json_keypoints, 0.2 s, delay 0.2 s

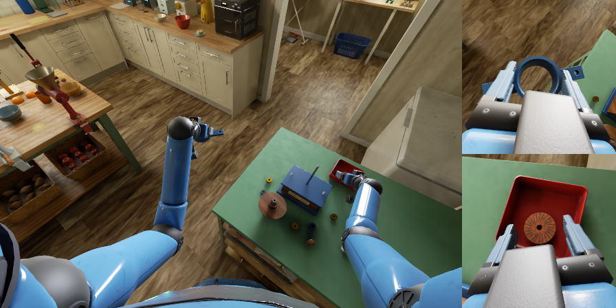R 646 -544 34, 69 -15 -71, -22 -98 -1, 78. L 660 160 301, 70 -7 -71, -10 -100 0, 74. Base. Camera 107 4 864, 61 4 -79, 6 -100 0
{"right": {"points": [563.9, -525.9, 119.1, 657.1, -496.0, 34.0, 635.3, -592.1, 33.4]}, "left": {"points": [575.3, 167.8, 386.4, 655.0, 113.3, 301.1, 664.0, 206.4, 301.4]}, "base": [0.0, 0.0, 0.000]}

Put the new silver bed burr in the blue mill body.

{"right": {"points": [509.9, -501.3, 171.9, 603.5, -471.2, 87.2, 582.0, -567.3, 86.6]}, "left": {"points": [573.3, 168.1, 388.4, 653.9, 120.4, 303.5, 661.7, 199.8, 303.7]}}
